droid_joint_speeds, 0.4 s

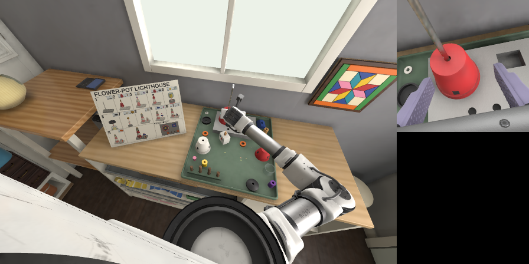R joints 56 71 -95 113 -152 65 61, 849 42 134, 76 7 -64, 10 -99 2, 80. Torso joints 671. Base. Camera 242 25 696, 60 20 -78, 32 -95 0

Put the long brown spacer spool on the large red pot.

[0.32, 0.09, 0.01, -0.15, 0.25, -0.21, -0.24, 0.64, 0.002, 0.000, 0.000, 0.000]
